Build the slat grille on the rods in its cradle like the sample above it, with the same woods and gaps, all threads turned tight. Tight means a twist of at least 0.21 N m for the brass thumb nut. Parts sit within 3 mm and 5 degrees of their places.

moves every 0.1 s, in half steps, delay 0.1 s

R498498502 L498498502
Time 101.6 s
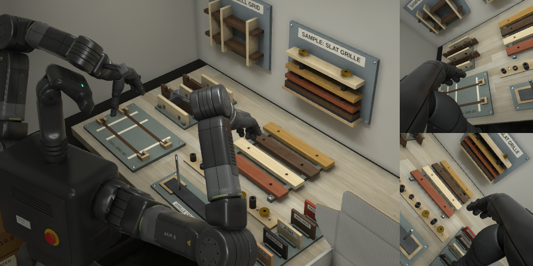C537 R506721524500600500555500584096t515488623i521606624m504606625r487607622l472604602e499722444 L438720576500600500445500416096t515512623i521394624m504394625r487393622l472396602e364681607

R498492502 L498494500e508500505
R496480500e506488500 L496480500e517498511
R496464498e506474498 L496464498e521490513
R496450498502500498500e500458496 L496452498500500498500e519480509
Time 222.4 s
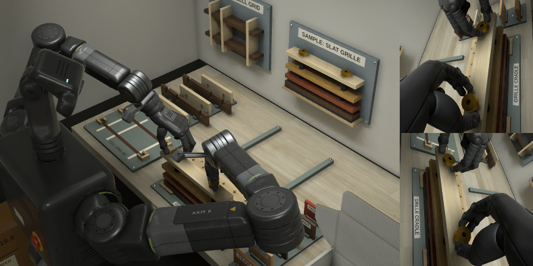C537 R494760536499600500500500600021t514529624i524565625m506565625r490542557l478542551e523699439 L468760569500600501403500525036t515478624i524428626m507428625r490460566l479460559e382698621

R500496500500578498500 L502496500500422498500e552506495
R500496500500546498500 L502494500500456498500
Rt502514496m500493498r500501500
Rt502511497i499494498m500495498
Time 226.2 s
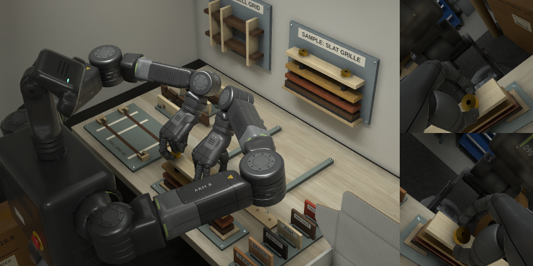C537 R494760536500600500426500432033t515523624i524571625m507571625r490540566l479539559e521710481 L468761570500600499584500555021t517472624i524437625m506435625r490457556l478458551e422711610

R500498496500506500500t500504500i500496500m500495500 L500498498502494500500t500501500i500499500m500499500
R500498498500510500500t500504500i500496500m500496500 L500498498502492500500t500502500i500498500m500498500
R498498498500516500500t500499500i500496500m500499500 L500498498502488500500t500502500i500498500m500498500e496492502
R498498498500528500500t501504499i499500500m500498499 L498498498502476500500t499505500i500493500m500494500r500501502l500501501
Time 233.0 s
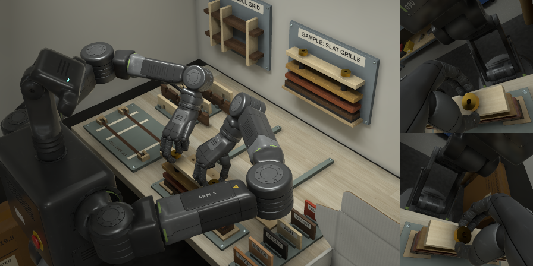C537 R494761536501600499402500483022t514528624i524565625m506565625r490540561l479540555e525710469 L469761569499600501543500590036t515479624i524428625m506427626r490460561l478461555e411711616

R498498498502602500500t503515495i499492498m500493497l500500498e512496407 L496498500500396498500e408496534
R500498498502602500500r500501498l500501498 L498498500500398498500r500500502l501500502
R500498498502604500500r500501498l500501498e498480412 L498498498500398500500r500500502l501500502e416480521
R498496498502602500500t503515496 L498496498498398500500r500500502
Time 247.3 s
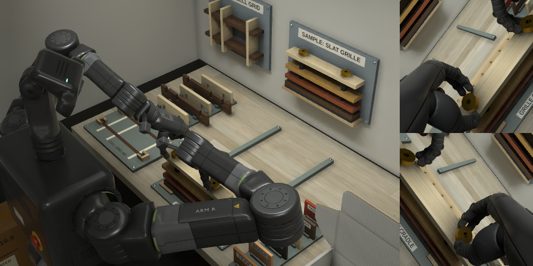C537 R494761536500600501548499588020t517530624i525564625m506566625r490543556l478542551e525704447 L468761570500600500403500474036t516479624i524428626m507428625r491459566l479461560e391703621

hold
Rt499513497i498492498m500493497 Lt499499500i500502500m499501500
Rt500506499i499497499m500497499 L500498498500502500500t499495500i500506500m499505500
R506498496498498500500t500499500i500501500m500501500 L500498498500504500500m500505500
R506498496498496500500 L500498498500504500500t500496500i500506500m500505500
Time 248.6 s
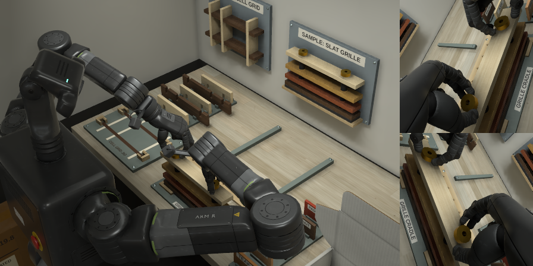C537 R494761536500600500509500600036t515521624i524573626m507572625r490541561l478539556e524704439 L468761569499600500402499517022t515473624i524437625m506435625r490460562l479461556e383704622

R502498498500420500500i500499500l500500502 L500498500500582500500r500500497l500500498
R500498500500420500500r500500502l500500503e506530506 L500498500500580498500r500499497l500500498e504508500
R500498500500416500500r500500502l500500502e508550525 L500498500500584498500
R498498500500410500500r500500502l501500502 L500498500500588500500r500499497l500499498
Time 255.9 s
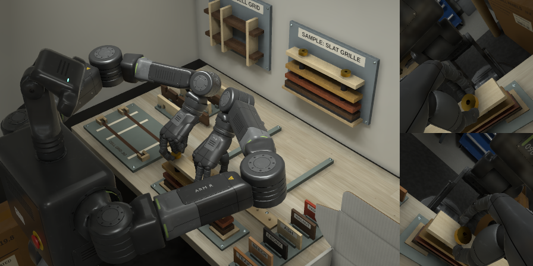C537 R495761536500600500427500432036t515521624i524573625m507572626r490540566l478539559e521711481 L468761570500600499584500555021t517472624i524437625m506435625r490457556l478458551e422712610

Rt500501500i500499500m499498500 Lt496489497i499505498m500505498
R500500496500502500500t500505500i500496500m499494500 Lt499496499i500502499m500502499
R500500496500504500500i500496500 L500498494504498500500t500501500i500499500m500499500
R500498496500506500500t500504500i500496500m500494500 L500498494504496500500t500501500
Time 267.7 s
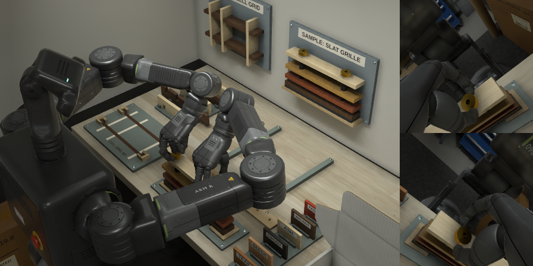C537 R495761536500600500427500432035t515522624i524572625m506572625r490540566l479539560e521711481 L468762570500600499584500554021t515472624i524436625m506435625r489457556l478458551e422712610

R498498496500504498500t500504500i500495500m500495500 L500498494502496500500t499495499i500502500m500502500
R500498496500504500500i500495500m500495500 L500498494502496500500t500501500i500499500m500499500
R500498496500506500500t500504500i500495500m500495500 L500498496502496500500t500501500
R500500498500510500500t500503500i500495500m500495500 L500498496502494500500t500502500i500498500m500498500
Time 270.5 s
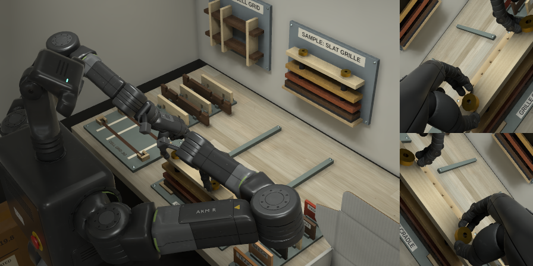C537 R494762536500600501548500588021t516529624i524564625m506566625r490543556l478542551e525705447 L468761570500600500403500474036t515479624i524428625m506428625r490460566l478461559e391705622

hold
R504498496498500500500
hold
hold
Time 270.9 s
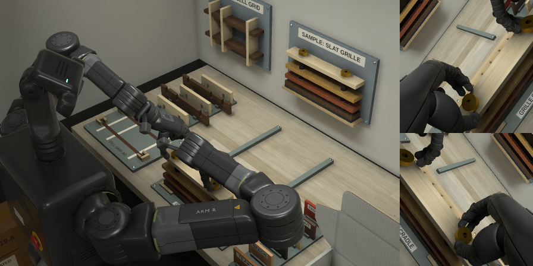C537 R494762536500600501549500587021t516529624i524564625m506566625r490543556l478542551e525705447 L468761570500600500403500475036t515479624i524428625m506428625r490460566l478461559e391705622

R504498494498498498500t499507498i499496499m500495498 L500500496500502500500t500495500i500505500m501505500
R504498494498496498500t500501500i500499500m500499500 L500500496500504500500
R502498496498494500500t500499500i500501500m500501500 L498498498500504500500t500495500i500505500m500505500
R502498496500494500500t500499500i500501500m500501500 L498498498500506500500t500496500i500505500m500505500
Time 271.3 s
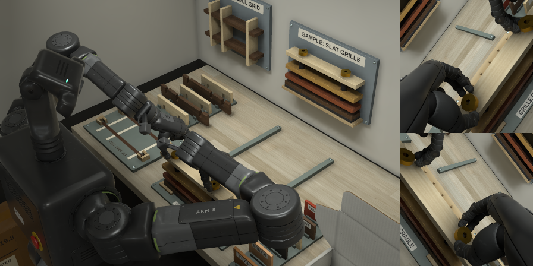C537 R494762536500600500548500588022t517528624i524564625m507566625r490543556l478542551e525705447 L468762569500600500403500476029t515475624i524432625m507431625r490460566l478461559e391705622

R502498496500494500500t499498500i500502500m500502500 L500498498500508500500t500496500
R500500496500490500500t499498500i500502500m500503500 L500498498500514500500t500499500i499501500m500501500
R500500498498474500500t499495500i499506500m500505500r500499502l500499501 L498498498500528500500t501493498i499502499m500502499r500500499l500499499
R500500498498458500500i499507500r500498506l500500503 L498498498500542500500t501486496i499505498m500505497r500500497l501499498
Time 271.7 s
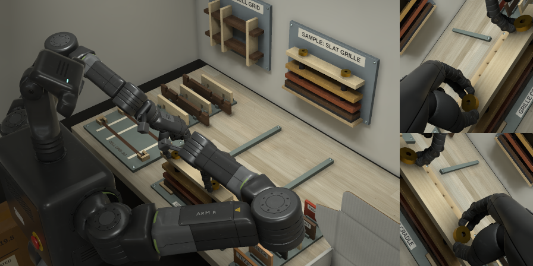C537 R494761536500600501543500590027t517526624i524567625m507569626r490543556l478542551e525705445 L468762569500600500402500482025t515474625i524435626m506434626r490460566l478461559e389706622

R500498498500440500500t499497501i499504500r500499505l500499504e497506480 L498498500500558500500t501483495i499507498m500508497l501499497e466494504
R498498498500428500500i500501500r500499503l501497504 L498498500500572500500t499490497i500504499m500505498r500500497
R500498498502422500500r500500502l501498505 L500498500500578500500t499490497m500506498r500500497l501500498
R500500500502422500500r500500502 L500498500500580500500t498488497i499505499r500500497l500500498
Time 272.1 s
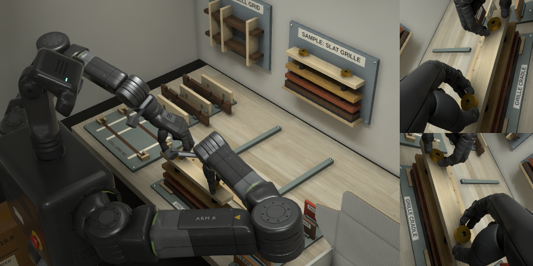C537 R494762535500600499498501600036t516522625i523573625m507572626r490541561l478539556e524707438 L468762569499600500404499528021t517471624i524436625m507434625r490460562l479460556e382706623

R500498500502420500500r500500502e503498512 L500498500500580500500t498490497i499504499r500500497l500500498e512510501
R500498500500416500500r500500502l500500501 L500498500500584498500t498489497r500499497l500500498
R500496500500410500500r500500502 L500498500498588500500t498487497m499506498r500499497l500499498
R498496500500404500500 L500498498498596500500t498485496i499505499m499507498l500499498e561526494
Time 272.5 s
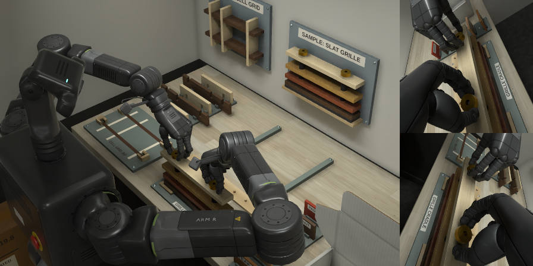C537 R495762536500600500450500587036t515522625i524573625m507572626r490541564l479539559e525707441 L468762569500600501429499571021t517472624i524436625m507434625r490460559l479460554e384708623

R498498500500398500500e507524575 L500498498500602500500r500499498l500499498
R498500498500396500500r500499501 L500498496500604500500
R498500498500396500500e496510592 L500498496500604500500t497485495m500507497r500499499l500499499e590512476
R500498498500396500500 L500498496500604500500
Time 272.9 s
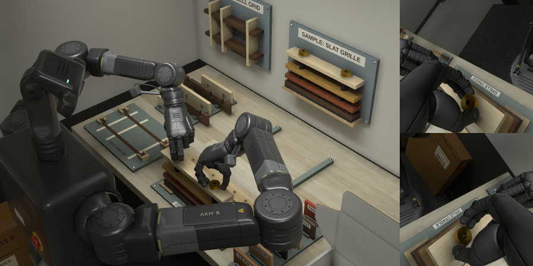C537 R495762536500600500403500524036t515522625i524573625m507572626r490540566l478539559e526714460 L468762570500600500500500600021t517471624i523436625m506435625r490458557l478459551e402714620

R500496498500398500500 L500498494502604500500
R498500496500398500500e480498589 L500498494502604500500t496486495r500499499e587498460
R498500496500396498500 L500498494502604500500
R500498496500422498500e480480561 L500498494502578500500e560480464
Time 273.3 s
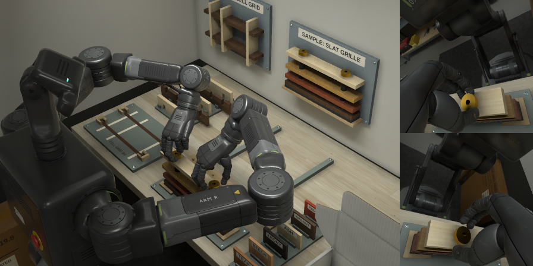C537 R494762536499600500412499453036t515522625i524573625m507572626r490540566l478539559e523713477 L468762570500600499567501575021t517471624i523436625m506435625r490458556l478458551e418714612

R500498498500462498500 L500496494502540502500
L500496494
hold
Rt500502500i500499500m500499500 Lt495487496
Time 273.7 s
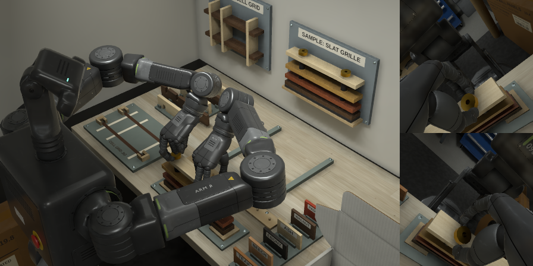C537 R495762536500600500427500432036t515522625i524573625m507572626r490540566l478539559e521711481 L468762570499600499584501555021t517471623i523436625m506435625r490457556l478458551e422712610

R500498496500502500500t500507500i500495500m500494500 Lt497494499i500502499m500503499
R500498496500504500500i500495500 L500496494502498498500t500501500i500499500m500499500
R500498496500504500500t499506500i500495500m500494500 L500498494502496498500
R498498496500504500500i500495500m500499500 L500498496502496500500t500501500i500498500m500499500
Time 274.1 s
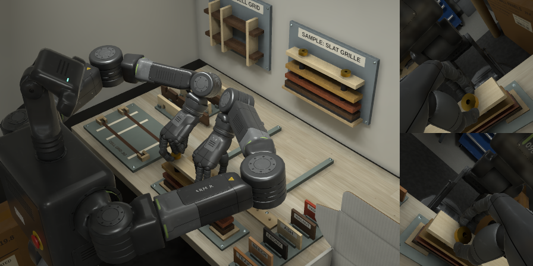C537 R495762536500600500426500433025t515527625i524567626m507568626r490540566l478539559e521711481 L468762570500600499583501556024t517473624i524434625m506433625r490457556l478458551e422712610

R498498498500508500500t500506498i500498499m500497498 L500498498502494500500t500501500i500498500m500498500
R500498498500512500500t501510497i499497499m499495498r500500497l501501498 L500498498502492500500t500503500i500497500m500496500
R500498498500522500500t502512497 L498498498502480500500t499505500i499494500m500496500r500502503l500500502
R498498498500536500500i499496499m500494498r500500497l501501497 L496498498502466500500t498504500i499494500m500497500r500502506l500501504
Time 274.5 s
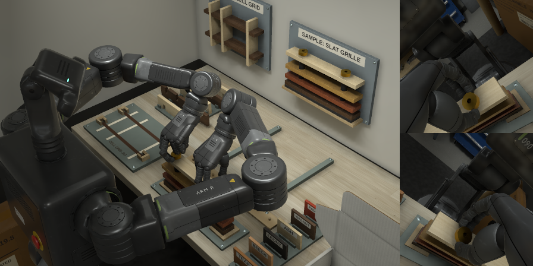C537 R495762536500600500420500440023t514529624i523566625m506567625r490540564l479540558e522712479 L469762569500600500578500562031t517476624i524430625m506430625r490458556l478458551e421712611

R498498498500558500500t503511497r500500497e513500455 L496498500500442500500i500497500r500501504
R498498498502582500500l500500498 L498498500500418500500r499499505l501502505
R498498498502596500500t502512497i500495499m500493498r500500497l500500498e518496415 L498498500500402500500r500501505e428496535
R498498496500602500500t502513496i499494498m499492497l500500498 L498498498500398500500i500501500l500500502
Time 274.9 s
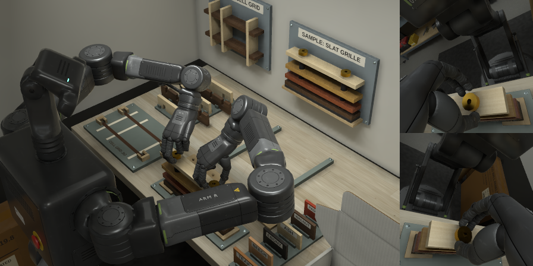C537 R495762536500600500401500489023t516529624i524566625m507567625r490540561l479540555e525712466 L468762569499600500536500593036t515478624i524427625m506428625r490459563l478460557e409712617

R498498498500604500500t501515495i499493498r500501497l500501498 L498498500500398500500r500500502l500500502
R500498498502604500500t502516495m499491497l500501498e502486408 L498498500500398498500r500500501e412486524
R500498498502604500500r500501498l500501498 L498498500500396498500
R500498498502602498500t502513496m500492497r500501498l500501498 L496498498500398498500
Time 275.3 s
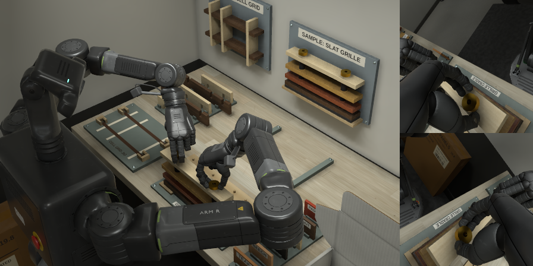C537 R495762536500600500419500559022t515530624i524566625m505567625r490541558l478541552e526709448 L468762570500600501464499593035t515478624i524428625m506428625r490460566l478460559e392709622

R498498498500594500500t502515496e488456443 L498498498500404500500e442454502
R500496498502584500500r500501499 L500496498500414500500
R500496498502576500500t501513496r499502499e485446479 L500496498500424500500
R500498498500574500500t501514496 L498498498500426500500
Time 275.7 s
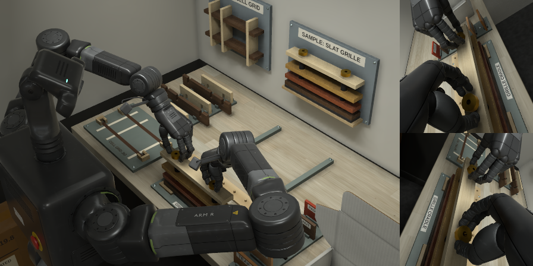C537 R494762536500600500469500595022t516530624i524566625m506567625r490542556l478542551e523700439 L468762569499600501416499554035t515478624i524428625m506428625r490460566l478460559e383701622

R500498498500570500500i499492498e498486502 L498498498500428500500e496490498
R500498498500572500500e507528511 L500498498500428498500e512526503
R500498500500584500500t500513496e516552529 L502500498500416500500e532550506
R502498500500592500500t500511497i498493498m501493498e515540553 L502498498500408500500
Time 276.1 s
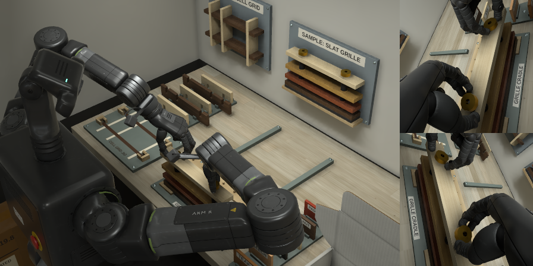C537 R494762536500600500522500598021t516530624i524566625m506567625r490543556l478542551e524703441 L468762569499600500400499503035t515478624i524428625m506428625r490460566l478460559e385704622

R502496500500564498500t500510497i498494498 L502496500500434498500e546514497
R502496498500528498500t500512496i498493498m500493498
Rt500514495m500492497
R502496498500502500500t500516495i499492498
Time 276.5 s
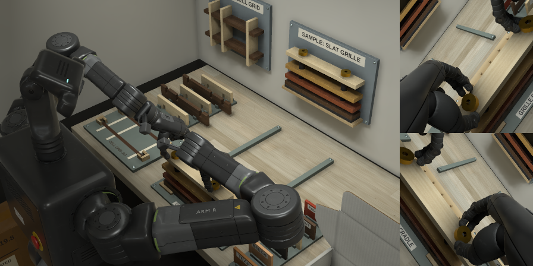C537 R494762536500600500548500587022t516529624i524566625m506567625r490543556l478542551e525705447 L468762570500600500403500475035t515478624i524428625m506428625r490460566l478460559e391706622

hold
Rt500515496
Rt500512497i498494499m499494498 Lt500499500i500502500m500502500
R500498496500498500500t500505499i499498499m500498499 Lt500496500i500505500m500505500
R500498496500496500500t500499500i500501500m500501500 L500498498500502500500i500505500
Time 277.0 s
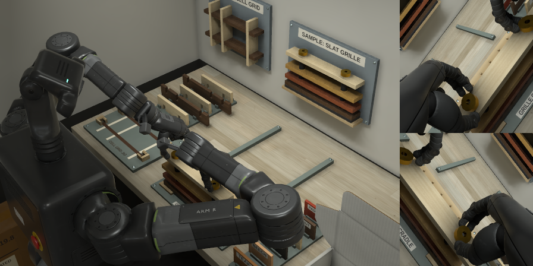C537 R494762536500600500549500587022t516529624i524567625m506567625r490543556l478542551e525705448 L468762569500600500403500475034t515478624i524429625m506429625r490460566l478460559e391705622

R502498496500494500500t500499500i500501500 L500498498500504500500i500505500m500505500
R502498498500494502500t500498500i500501500m500501500 L498498498500506500500t500497500i500505500m500504500
R500498498500492502500t500498500i500502500m500503500 L498498498500510500500t500498500i500501500m500501500
R498498500500490500500t500495500i500504500m500504500r500499501l500500501 L498498498500514500500t500492499i500503499m500502499r500500498l501500498
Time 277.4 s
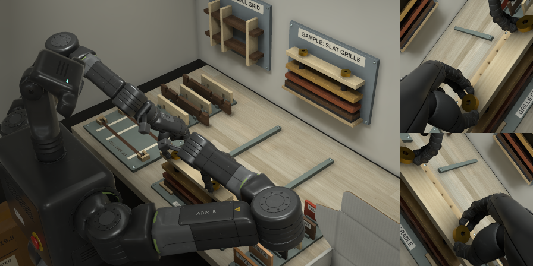C537 R495762536500600500545500589027t516527624i524569625m507569625r490543556l478542551e525705446 L468762569500600500402500479025t515475624i524435626m506435625r490460566l478460559e389706622

R498498500500476500500t499495500i500504500r500498504l501498503 L498498498500526500500t501487497i499505498m500505498r500500497
R498500498500460500500i500502500m500502500r500499503l501498506 L498500500500540500500i499506498m500505498r500500497l501500497
R498500498500442500500r500499506l500499503e497508478 L500500500500558500500t501486496i499508498m500508497r500500497e466496504
R498498498500430500500l501498503 L500498498500572500500t500486496i499509498r500500497l500500498
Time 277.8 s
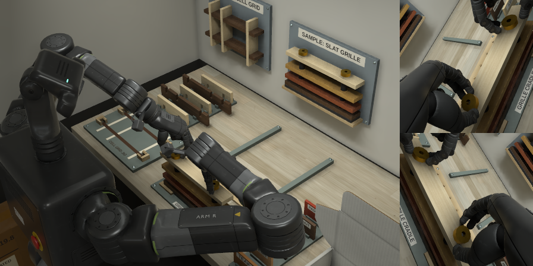C537 R494762536500600500520500598035t515522624i524572625m507572625r490541560l478540555e525706441 L468762569499600500400499507022t516472624i523435625m506436625r490460562l479460556e384706623

R500496498500422500500r500500504l501499503 L500498498500578500500t500485496r500500497l500500498
R502498498500420500500i499500500r500500502l501499503e499496492 L498498498500578500500t500484496r500500497l500499498e494508504
R500498500500420500500r500500502 L498498500500578498500r500499497l500499498e508508501
R500498500502418500500l500500501 L500500500500584498500l500499498
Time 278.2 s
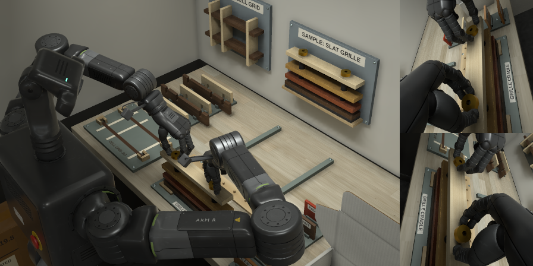C537 R495761536500600499465501594035t515522624i524572625m507572625r490541564l479539559e524706439 L468762569499600500419499558022t516473624i524436625m506436625r490460559l479460553e382707623

R498500498500412500500r500500501e507522541 L500500500500588500500
R500498498500404500500 L500498498500596500500r500499498l500499498
R498498500500398500500 L500498498500600500500
R498502500500396500500 L498500498500604500500
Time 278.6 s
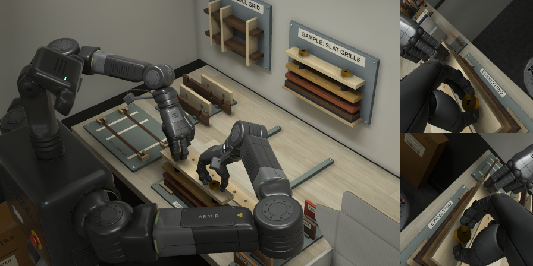C537 R495762536500600500420501560035t515522624i523572625m507572625r490541565l478539559e526710446 L468762570500600500463500593022t516473624i524436625m506436625r490459557l478459552e389710622

R498498500500398500500e498510590 L498500498500604500500t499484495r499498499e588512478
R498496498500398500500r500499501 L498498498500604502500
R498496498500396500500 L498498498502604502500
R498496498500396500500e482496591 L500498498502604500500e587498458
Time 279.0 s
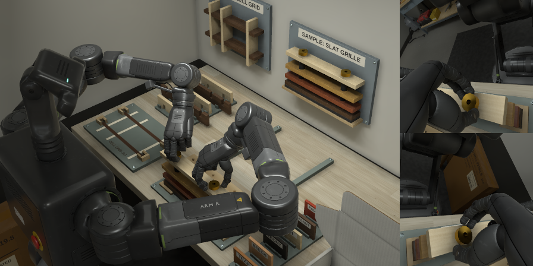C537 R495761536500600500402500481035t515522624i523572625m507572625r490540566l478539559e525714469 L468762570500600499543501590022t517472624i524435625m506436625r490457556l478458551e411715616

R498500498500396498500 L500500498502604500500
R500498498500418498500e480480563 L500498496502582500500e558482464
R500498498500458500500 L498498496502544500500
hold
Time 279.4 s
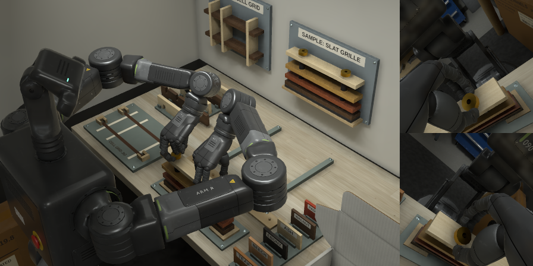C537 R495761536499600500427500432035t515522624i523572625m507572625r490540566l478539559e521711481 L468762570500600499583501555021t517472624i524435626m506436625r490457556l478458551e422712610

R498500498500500498500
R498498498 Lt497485496i499509497m500506498
hold
Rt500505500i500496500m500495500 Lt499492498i499505499m500503499
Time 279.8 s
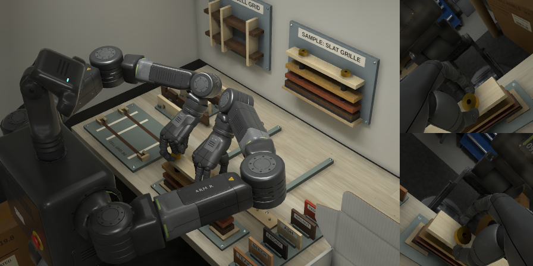C537 R494762536500600500427500432035t515522624i523572625m507572625r490540566l478539559e521711481 L468762570500600499584501554022t516472624i524435625m506436625r490457556l478458551e422712610

R500498498500504500500 L500498498502498500500t501500500i499500500m500501500
Ri500496500m500495500 L500498498502496500500t501501500i500499500m500499500
R500498498500506500500t500504500i500496500m500495500 L498498498502494500500t500501500i500498500m500499500
R498498498500508500500t500499500i500496500 L498498498502494500500t500502500i500498500m500498500
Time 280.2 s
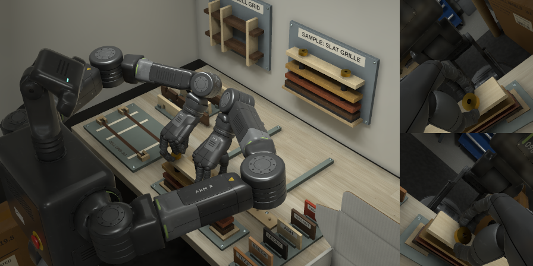C537 R495762536500600500425500434026t515526624i523567625m507567626r490540566l478539559e521712481 L468762569500600499583500556025t517474624i524433626m506435625r490457556l478458551e422712610

R498498498500510500500t500501500i500501500m500499500 L498498498502492500500t500502500i500497500m500497500
R498500498500520500500t500507498i500499499m500497498r500500499 L498500500502482500500t499505500i500495500m500494500r500501504l500501503
R500500498500534500500t501514496i500496498m499494497r500500497l501501498 L498500500502468500500t499503500
R498498498500556500500t501517495i499493498m499491496e513500457 L498498500500444500500t499502500r500502507l501502506e465500522
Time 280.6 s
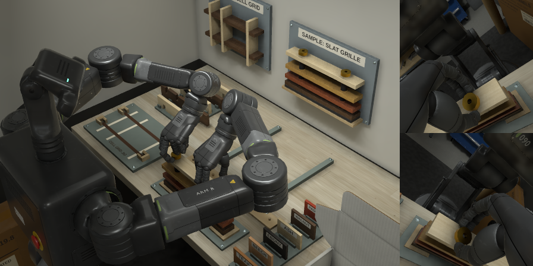C537 R495762536500600500418500443024t515527624i523566625m507566625r490540566l479539559e522712479 L468762569500600500577500564033t516477624i524429626m506430625r490458558l478459553e421712611

R498498498502580500500t502512497i499496499m499492497r500500497l501501497 L498498500500420500500l500501503
R498498498502596500500t501509498i500497500m500493498r500500497e517496417 L496496500500404500500m500499500r500499503l500500503e423496537
R498498498500602500500t501510498r500500497l500500498 L496498498500398500500r500500502l500500502
R498498498500602500500t501512497i500496499m500492497r500500497l500500498 L498498500500396498500r500500502e414490530
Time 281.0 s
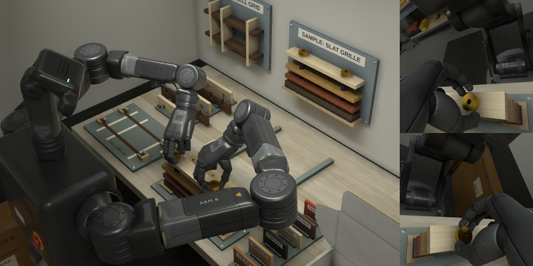C537 R495762536500600500400500506022t515529624i524565625m506566625r490540561l479540555e526711462 L468762569499600501520500598036t516478624i524428626m506428625r490459564l478460558e405712618

R500498500502602500500t501513497i499495499m500491497r500500497l500500498e502484410 L498498500500398498500
R500498500502602498500t502514496r500501497l500501498 L498496500500398498500r500501501l501500501
R498498498500602498500l500501498 L498498500500398498500r500501501
R498500498500596500500m499490496r500501498l500501498e490462441 L498500498500404500500e440466504
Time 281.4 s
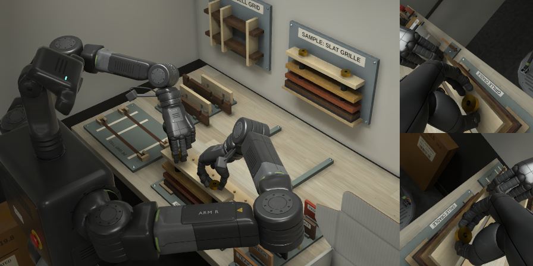C537 R494762536501600499430501571021t515529624i524565625m507566625r490541558l478541553e525707445 L468762570499600501449499586036t516478624i524428626m506428625r490460566l479460559e388708622

R500498498502586500500e487450459 L500496498500414498500l500501501
R502498498502576500500t501513496r500501499l500501499 L500498498500424498500e474456494
R502498498500572500500t501512496m499491497 L498498498498426500500
R500498498500572500500t501513496i499494498r500501499e496482500 L500496498498428500500e498486496
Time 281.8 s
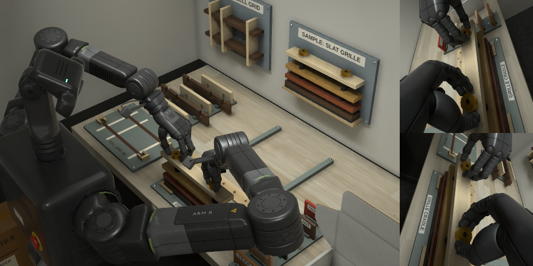C537 R494762536500600500474500596021t516530624i524565625m506566625r490541557l478542551e523700439 L468762570500600501413500550036t516478624i524428626m506428625r490460566l478461560e383701622

R500498498500572498500m500490497r500501499e505518510 L500498498500428500500e512522503
R502500498498580498500r499501499e514548527 L500500498502418500500e534548506
R502498498500592500500m500490496e515542551 L502498498500408500500e556540500
R502498498500570500500 L502496498500430498500
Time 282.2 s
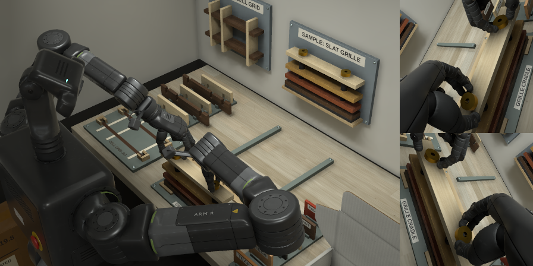C537 R494762536500600500536500593021t516530624i524565625m507567626r490542556l478542551e525704444 L468762569499600500401499488036t516478624i524428626m506428625r490460566l478461560e388705622

R502498498500532498500 L502496498
hold
hold
Rt499513496r500501500
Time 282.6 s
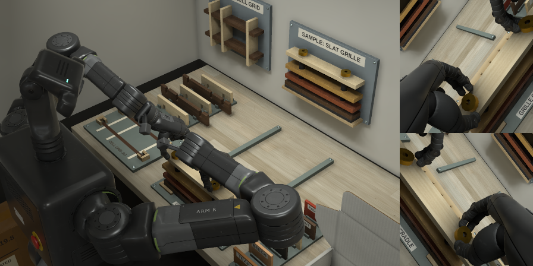C537 R494762536500600501549499587021t516530624i524565625m507566625r489542556l478542551e525704448 L468762569500600500403500475036t516478624i524428626m506428625r490460566l478461560e391706622

L500498498500498500500
Rt499508498i499496499m500494498 L500498498500500500500t499496500i500505500m500504500
R502498496500498500500t500501500i500499500m500499500r500499500 L498498498500502500500i500506500m500505500
R502498496500496500500t500499500i500501500m500501500 L498500498500504500500t500496500i500506500m500505500
R502498496498494500500t500499500i500502500m500502500 L498498498500504500500t500496500i500506500m500505500
